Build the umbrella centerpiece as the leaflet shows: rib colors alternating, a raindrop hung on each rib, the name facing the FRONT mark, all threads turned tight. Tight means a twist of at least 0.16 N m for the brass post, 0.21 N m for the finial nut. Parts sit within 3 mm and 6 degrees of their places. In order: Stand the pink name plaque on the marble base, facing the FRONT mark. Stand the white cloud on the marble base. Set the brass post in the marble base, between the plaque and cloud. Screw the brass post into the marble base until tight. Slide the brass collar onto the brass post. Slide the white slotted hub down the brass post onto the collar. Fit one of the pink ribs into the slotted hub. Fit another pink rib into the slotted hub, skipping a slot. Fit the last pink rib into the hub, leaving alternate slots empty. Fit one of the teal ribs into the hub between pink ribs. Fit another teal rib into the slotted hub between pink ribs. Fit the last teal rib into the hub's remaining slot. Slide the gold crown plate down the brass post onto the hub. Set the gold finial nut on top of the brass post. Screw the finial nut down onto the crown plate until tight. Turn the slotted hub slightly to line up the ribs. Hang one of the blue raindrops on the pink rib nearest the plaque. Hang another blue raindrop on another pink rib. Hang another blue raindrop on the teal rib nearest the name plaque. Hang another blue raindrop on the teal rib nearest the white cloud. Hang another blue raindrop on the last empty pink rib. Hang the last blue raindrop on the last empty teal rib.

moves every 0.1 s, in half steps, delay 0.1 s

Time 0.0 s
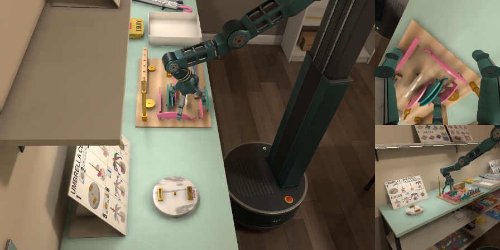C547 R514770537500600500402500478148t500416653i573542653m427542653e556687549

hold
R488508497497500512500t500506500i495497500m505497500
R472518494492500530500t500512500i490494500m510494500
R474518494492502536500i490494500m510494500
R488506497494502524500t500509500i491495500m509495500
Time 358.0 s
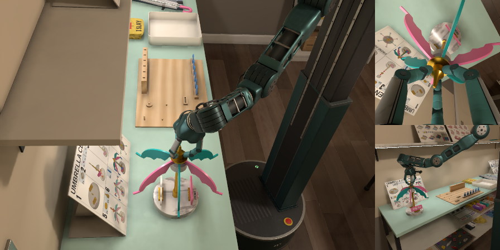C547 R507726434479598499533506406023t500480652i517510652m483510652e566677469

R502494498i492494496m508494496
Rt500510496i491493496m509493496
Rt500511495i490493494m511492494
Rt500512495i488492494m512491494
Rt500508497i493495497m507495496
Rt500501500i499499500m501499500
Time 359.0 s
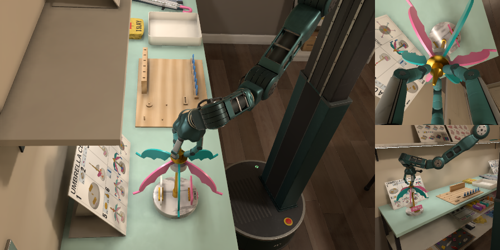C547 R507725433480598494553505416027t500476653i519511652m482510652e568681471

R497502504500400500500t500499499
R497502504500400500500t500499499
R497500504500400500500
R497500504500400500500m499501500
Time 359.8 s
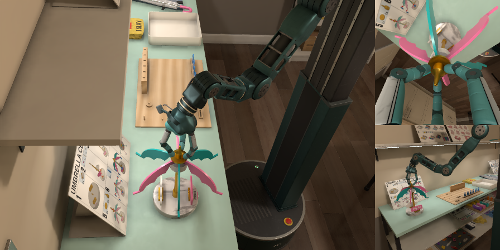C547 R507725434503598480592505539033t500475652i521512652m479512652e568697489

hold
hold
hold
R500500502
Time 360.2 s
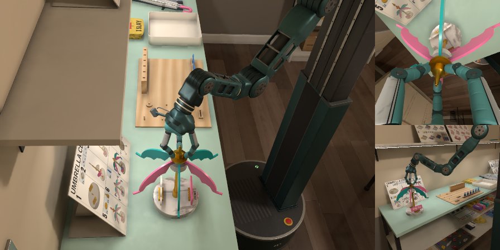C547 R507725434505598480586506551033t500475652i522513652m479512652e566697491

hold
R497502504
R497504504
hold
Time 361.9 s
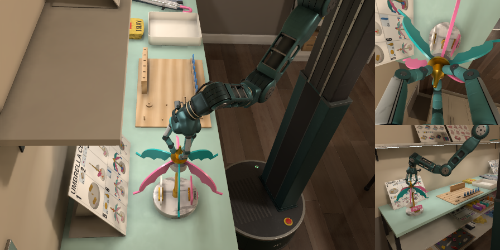C547 R507725434489598482594505467022t500480652i517510652m483510652e572696484

R503498494502602500500
R503498494500602500500
R503498494500594500500
R503498496502562500500
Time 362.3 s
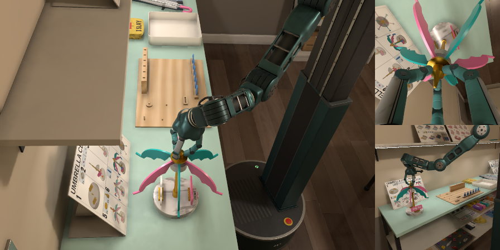C547 R507726434480598494550505413022t500481652i517510652m483510652e569685473

hold
hold
hold
Rt500506498i493495497m507496497
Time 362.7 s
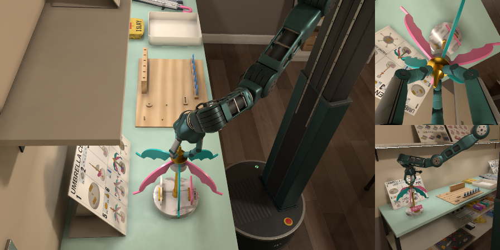C547 R507726434479598499533506406022t500481652i517510652m483510652e566677469

R500498498500494500500t500499500i499500500m501500500
R500498498500460500500i501500500m499500500
R502500500500424500500t500499500i501501500m499501500
R501500504500404500500t500499499i502501499m498501499
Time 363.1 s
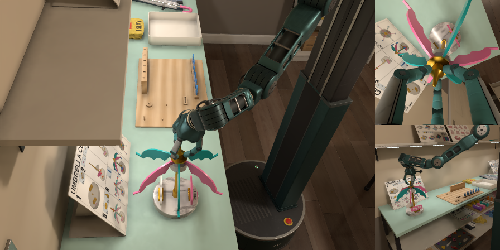C547 R507725433480598495549505413026t500478653i518511652m483510652e567680470

R499500506500400500500t500499499i503501500m497502500
R497500504500398500500t500499499i502501500
R495502503500398500500
R495500503500400500500
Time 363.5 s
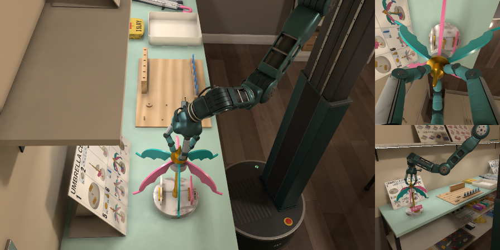C547 R507725434489598483594505466030t500476652i520512652m480512652e572693481

R495500503498400500500m499501500
R495500503498400500500i501501500
R495500503498406502500
R498500502498440502500t500499500
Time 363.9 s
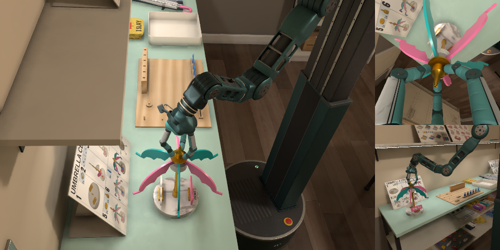C547 R506725434502598480594505534032t500476652i521512652m479512652e569697489

R500500498498474500500
hold
R500500500500500500500m499500500
Rt500502500i499499500m502499500
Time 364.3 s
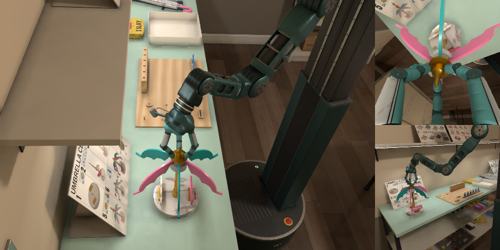C547 R506725434506598480585506552033t500475652i522512652m479512652e566697491

Rt500504500i497498500m504498500
hold
R500500500500502500500t500504500i497498500m504498500
R502500500500508500500t500504500i501500500m504498500
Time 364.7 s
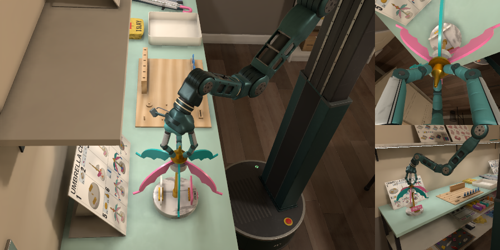C547 R506725434505598480586506551027t500478652i520511652m481511652e566697491

R502500500500540500500m499500500
R504502501500574498500t500501500i497498499m503498499
R504502499502596498500t500505497i491495496m509495495
R504502499502600500500t500509495i485492493m515492492
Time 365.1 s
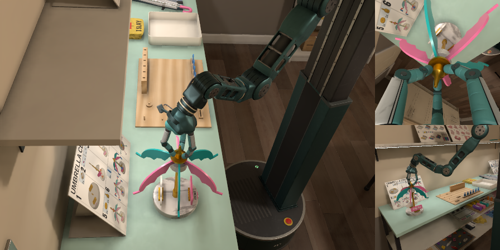C547 R506725434499598479598505519026t500480653i520511652m482510653e569698490

R504500499502600500500t500512494i486492493m515491492
R502498498500602500500m514492493
R502498498500602500500i488493495m513492493
R503498496502602500500m513492493
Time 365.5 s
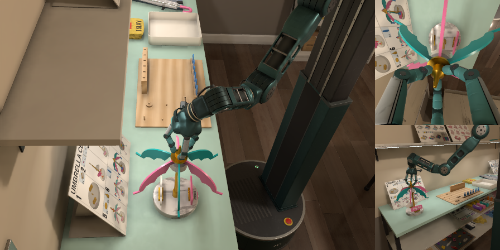C547 R507726434486598484587505450022t500480652i517510651m484509652e572694482

R503498496502600500500m513492493
R503498496502594500500
R502498498500562500500
R502498500
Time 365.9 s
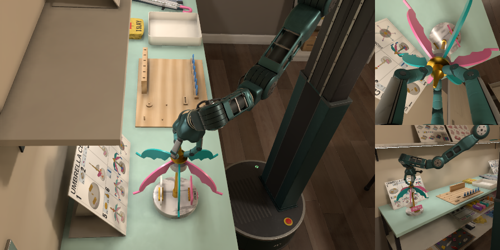C547 R507726434479598498537506407022t500480652i517510651m484509652e567680471

R502498502500504500500m513491493
Ri488492494m512491493
Ri488492494m512491493
Rt500509496i491494496m510493495
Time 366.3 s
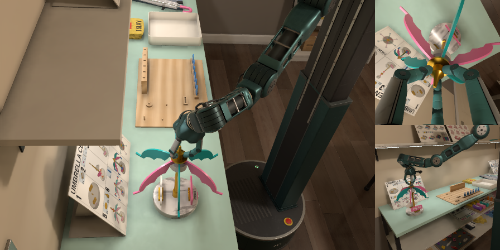C547 R507726434479598499532505405022t500480652i517510651m484509652e566677469

R502498500t500503499i497498499m503498499
R502498500500492500500t500499500i501500500m499500500
R502500500500460500500t500499500i501501500m499501500
R500500502500424500500t500498500i502501500m499501500
R499500504500404502500i502501500m498501500
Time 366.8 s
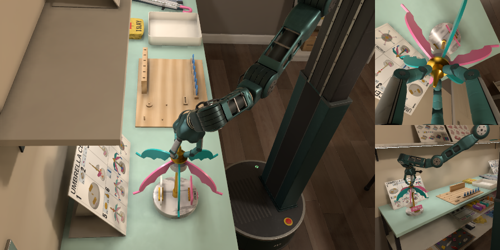C547 R507726434480598496542505409026t500478652i518511652m482510652e567680470

R499500504498400502500
R497500506500400500500t500499499
R495500503500398500500
R495500503500398502500
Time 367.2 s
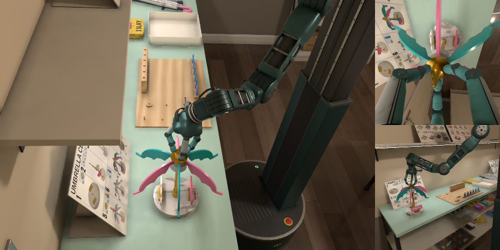C547 R507726434487598484590505457029t500477652i520512652m480511652e572694481

R498502502500400502500t500499500i501500500m499501500
R498500502500400500500t500499501m498501500
R496500501498406500500i501501500
R496500501498438500500
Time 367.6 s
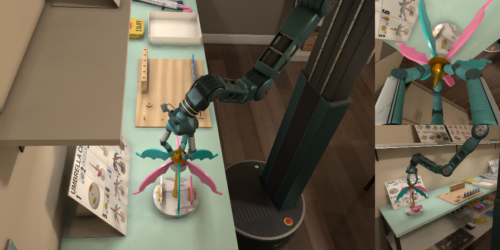C547 R507726434500598480596505526031t500475652i521512652m480512652e569698489

hold
hold
hold
R502500500500500500500
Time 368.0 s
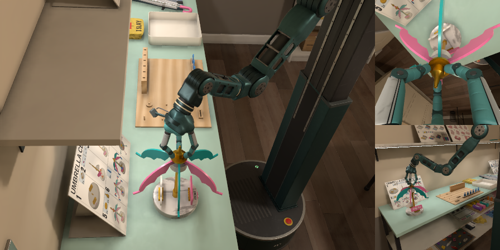C547 R506726434505598480586506551033t500475652i521512652m478512652e566697491

hold
Rt500505500i497498500m504498500
hold
Rt500505500m504498500
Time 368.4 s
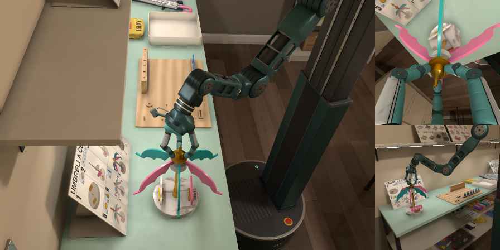C547 R506726434505598480586506551032t500476652i521512652m479512652e567697491

R500500500500502500500t500505500i497498500m504498500
R502500500500522500500t500501500i499500500m501500500
R502500500500558500500t500505498i494497498m506496497
R504500501500588498500t500509495i488493494m512493493
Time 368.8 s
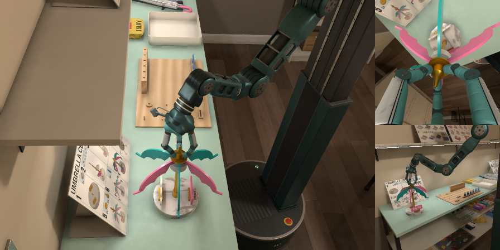C547 R506725434504598480588506547026t500480653i519511653m482511653e567697491

R504500499500600500500t500512494i485492493m515491492
R505500497500600500500
R505498497500600500500
R503498496502602500500i488493494
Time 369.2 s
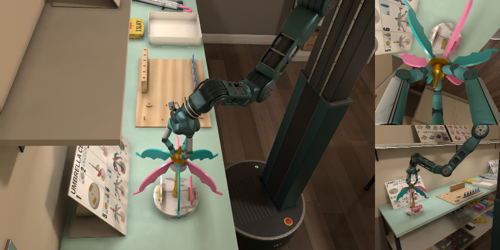C547 R507726434492598480599505484022t500481652i517510651m483510652e572697485

R503498496502602500500
R503498496500602500500
R503498494500602500500
R502496498502578500500
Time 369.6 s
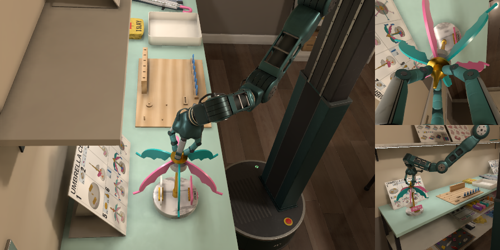C547 R507726434481598491564505423022t500481652i517510651m483510652e570687475

R502496498502540500500
R500496500500512500500
R502496500
hold
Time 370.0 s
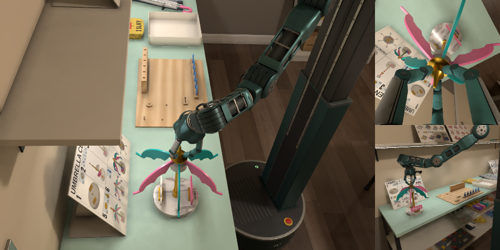C547 R507726434479598499532506406022t500481652i517510651m483510652e566677469

Rt500506498i494496497m507496497
Rt500499500i499500500m501500500
R500498500498478500500i501500500m499500500
R500498500498440500500t500499500i501501500m499501500
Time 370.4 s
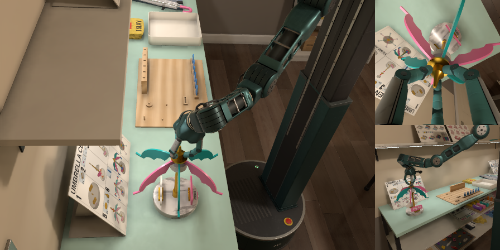C547 R507726434479598498533506406024t500479653i518510652m482510652e566677469

R499500504500412500500t500499499i502501499m498501499
R499500504500402500500t500499499i502501499m497502499
R497500504500400500500t500498499i502501500m498501500
R497502504500398500500i501500500
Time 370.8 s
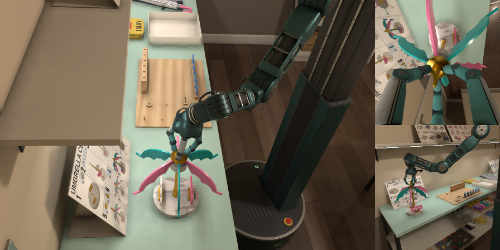C547 R507725434484598486581505441029t500477652i520511651m480511651e571690477

R497502504500398502500
R497500504500400502500i501500500m499501500
R497500504500400502500i501501501m499501500
R496500501500400500500t500499500
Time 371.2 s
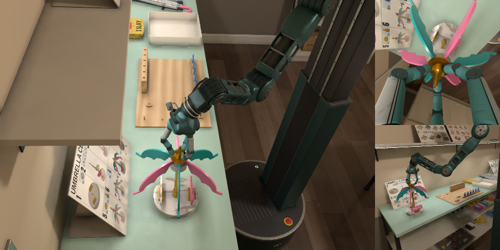C547 R507725434496598480599506509031t500476652i521512651m479512652e571697487

R496500501498420500500
R496500499498458500500
R500500500
hold
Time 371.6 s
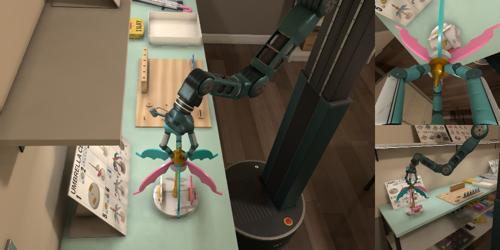C547 R506725434505598480585506552033t500475652i522513652m479512652e566697491

hold
hold
Rt500502500i498499500m502499500
Rt500504500i496498500m503498500
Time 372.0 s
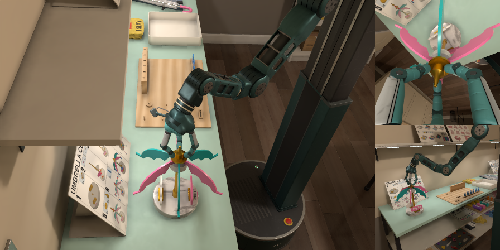C547 R506725434505598480586506551033t500475652i522513652m479512652e566697491

hold
R500500500500508500500t500504500i496498500m504498500
R502500500500540500500t500504500i499500500m504498500
R504502499500574500500m499500500
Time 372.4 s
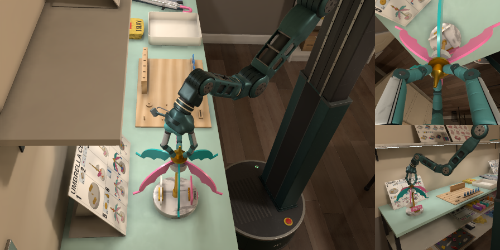C547 R506725434505598480588506547026t500479652i519511653m481511652e567697491

R504502499500596500500t500501500i497498499m503498499
R504500499500600500500t500505498i490494496m508495496
R505500497502602500500t500509495i485491492m514492493
R505500497502602500500t500511494i485491492m515492492
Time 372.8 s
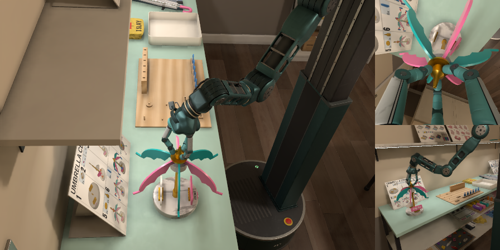C547 R507726434492598480599505484024t500480652i517510652m482510652e571697487

R503500496502600500500
R501498496500600498500t500511495
R501498494500602498500
R501498496502596500500i487492493m513492493
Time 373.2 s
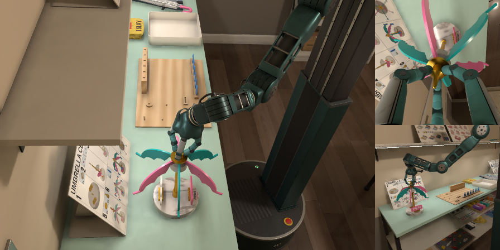C547 R507726434482598490564505423022t500480652i516510652m483510652e570689476

R500498498502562500500
hold
Rt500509496i489493495m511493495
Rt500507497i492495496m508494496
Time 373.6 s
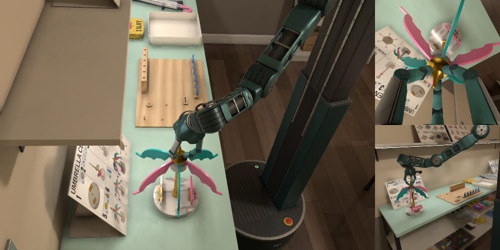C547 R507726434479598499532506406022t500480652i516510652m483510652e566677469

Ri492495496m508494496
R500498500i492494496m509494496
Rt500504498i496497498m504497498
Rt500501500i499500500m501500500
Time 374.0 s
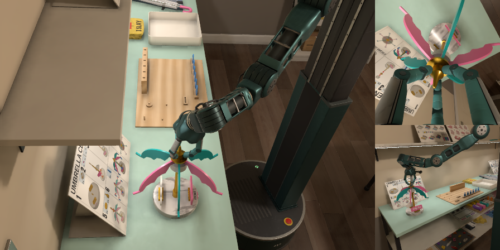C547 R507726434480598498533505406023t500480652i517510652m483510652e566677469

R500498500500478502500t500499500i501500500m499500500
R500500502500442500500t500499500i501501500m499501500
R501500504500412500500t500498500i501501500m498501500
R499500504500400500500i501501500m498501500
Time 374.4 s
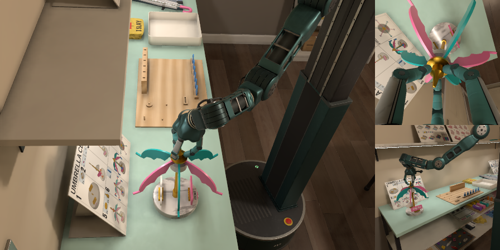C547 R507726434481598493556505417027t500477652i519511652m482511652e568682472

R497500504500398502500m498501500
R497502504500400500500t500499499
R497502504500400500500t500500499
R495500503500400500500i501501500
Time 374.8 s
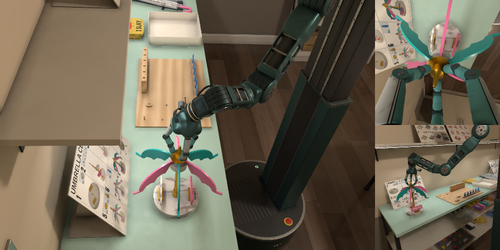C547 R507726434490598482596505473030t500476652i520511652m480512652e572695482

R495500503498398502500t500500501i502501500m499501500
R496500501498400500500t500499501
R498500502498420500500
R498498500498458500500
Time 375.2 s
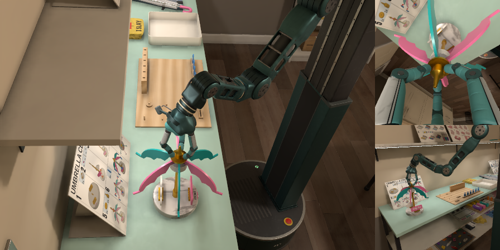C547 R506726434504598480591505542032t500476652i521512652m479512652e568697490

hold
R502500500500500500500t500499500
R502502500
Rt500505500i496497500m504498500
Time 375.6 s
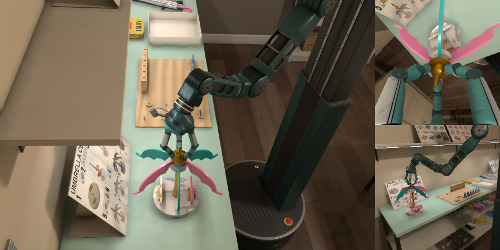C547 R506725434505598480586506551033t500475652i521512652m479512652e566697491

Rt500505500
Rt500505500
Rt500505500i500500499m504498500
R502500500500522500500t500501500i498499499m501500500
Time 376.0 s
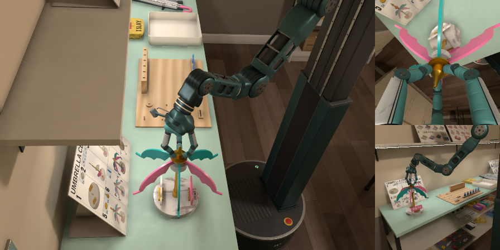C547 R506726434506598480586506551026t500479653i519511653m481511652e567697491

R504500501500560500500t500505498i492495497m506496497
R504502501500588498500t500508495i487492494m511494494
R504500499500598500500t500510495i487493494m512493494
R505500497502600500500t500511495i487493494m513493493
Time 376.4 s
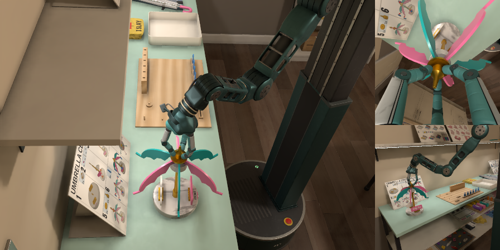C547 R507726434497598479599505511023t500480652i517510652m483510652e570698489

R505500497502602500500t500512495i487492494m514492493
R503498496502602500500
R503498496500602500500
R503500494500602500500
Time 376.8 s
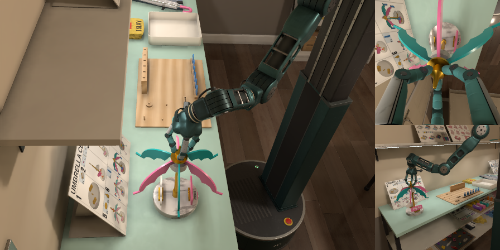C547 R507726434484598486582505443022t500480652i517510652m483510652e572693481

R503500494502602500500
R503498496502580500500
R502498498502542500500
Rt500510495i490494495m511493494
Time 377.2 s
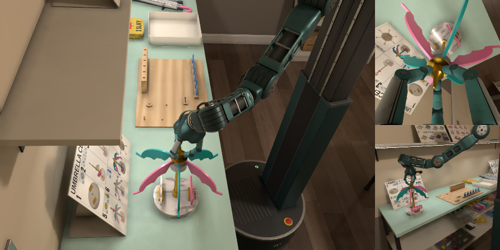C547 R507726434479598498534506406022t500480652i517510652m483510652e567679470

Rt500509496i492495496m509494495
Rm509494495
Rt500504498i496497498m505497498
Rt500501500i499500500m501500500
R500500500498478500500t500499500i501500500m499500500
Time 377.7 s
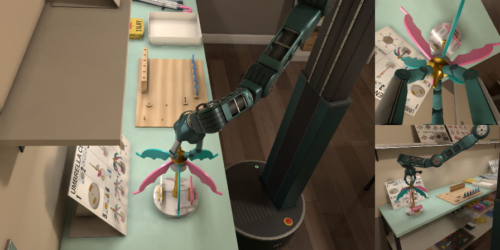C547 R507726434479598499532506406023t500480652i517510652m483510652e566677469

R500500502498440500500t500499500i501501500m499501500
R499500504500412500500t500498500i502501500m498501500
R499500504500402500500i502501500m498501500
R497500504500400500500t500498499i502501500m498501500
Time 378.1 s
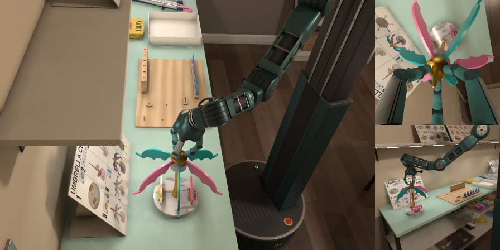C547 R507726434481598491563505422027t500477653i519511652m481511652e570687475

R497500504500398500500
R498500502500398502500
R497500504500400502500i501501500m499501500
R495500503500400500500
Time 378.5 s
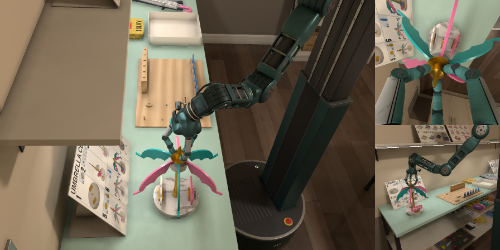C547 R507726434492598481598505483031t500475652i520512652m480512652e572696485

R496500501498400500500i501501500
R496500499498420500500
R498500500498458500500
Rm499500500
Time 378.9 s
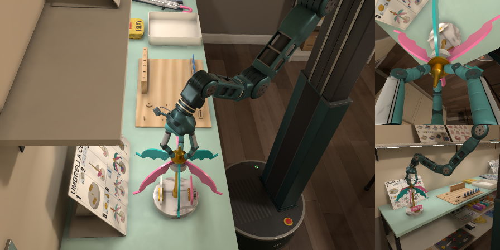C547 R507726434505598480588506547033t500475652i521512652m479512652e567697491

hold
hold
R500500502
Rt500502500i498499500m502499500
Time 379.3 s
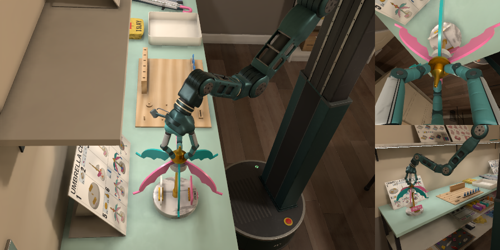C547 R507726434506598480586506551033t500475652i522512652m478513652e567697491

Rt500504500i496498500m504498500
hold
Rt500504500i496498500m504498500
R502500500500508500500t500504501i501500500m504498500
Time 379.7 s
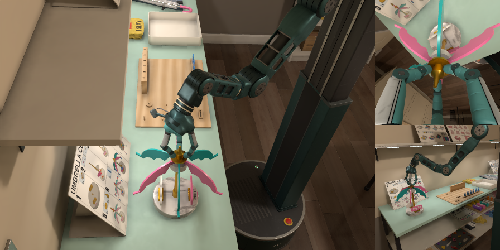C547 R506726434506598480586505551028t500478652i520511653m481511652e566697491

R502500500500540500500t500499501m504497500
R502502498500574500500t500502499i495497498m504498498
R504502499502596500500t500507496i489493495m509495495
R504500499502600500500t500512494i484491492m514492492
